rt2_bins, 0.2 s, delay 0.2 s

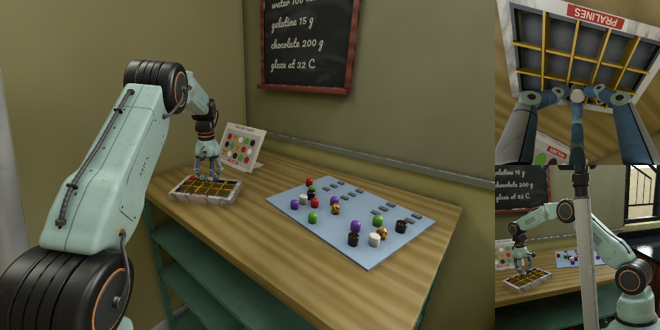R 466 380 49, 1 0 -100, -22 98 0, 25, tips 0 -21 146, 18 10 147, -18 10 146. Base. Camera -34 -344 454, 64 67 -39, 71 -70 -3

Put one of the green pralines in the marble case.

0 128 128 129 128 128 128 191 128 123 128 132 130 128 123 131 128 128 128 128
